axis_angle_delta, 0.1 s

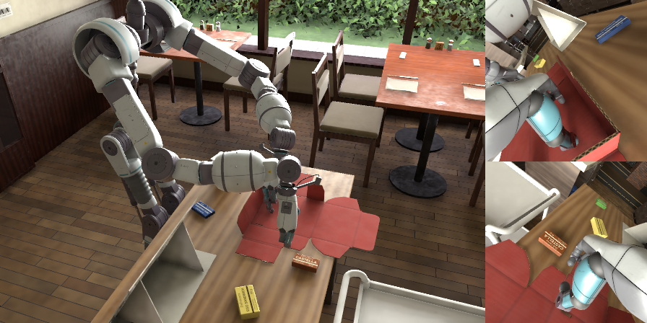R 798 -371 45, 0 25 -97, 7 -97 -25, 27, tips 24 26 133, 25 91 135, 9 54 93. L 687 -173 22, 21 -3 -98, 10 99 -1, 55, tips 19 -5 152, 20 -107 154, 8 -54 93. Base. Camera 1056 -1509 1111, -30 78 -54, 94 35 -1

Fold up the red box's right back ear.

right position: 0.6 -0.2 0.0; rotation: 0.80 0.41 0.45 0.1; gripper: 2.7; thumb: 0.0 0.0 0.0; middle: 0.0 0.0 0.0
left position: 0.1 0.2 -2.2; rotation: 0.55 0.68 -0.49 0.8; gripper: 5.1; thumb: 0.5 -0.6 0.1; index: 0.3 -0.3 0.1
base: 0.0 0.0 0.0
